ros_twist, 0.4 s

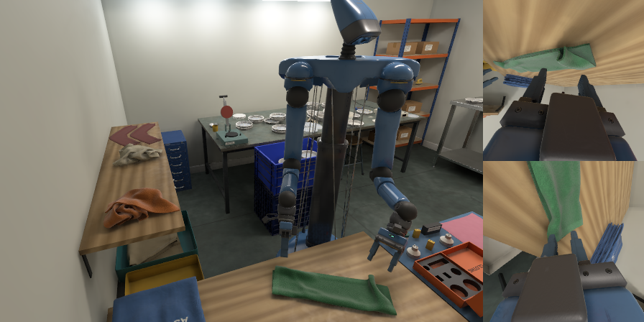R 646 -193 871, 71 6 -71, 70 5 71, 29. L 623 163 889, 60 -38 -70, 56 83 2, 64. Base. Camera 1455 -144 1676, -87 -24 -44, -25 97 -2

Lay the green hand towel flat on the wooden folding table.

right_twist: {linear: {x: -0.080, y: 0.029, z: 0.006}, angular: {x: 0.09, y: 0.16, z: -0.18}}
right_gripper: {position: 0.033}
left_twist: {linear: {x: 0.014, y: -0.017, z: 0.008}, angular: {x: 0.26, y: -0.04, z: -0.55}}
left_gripper: {position: 0.064}
cmd_vel: {linear: {x: 0.000, y: 0.000}, angular: {z: 0.000}}
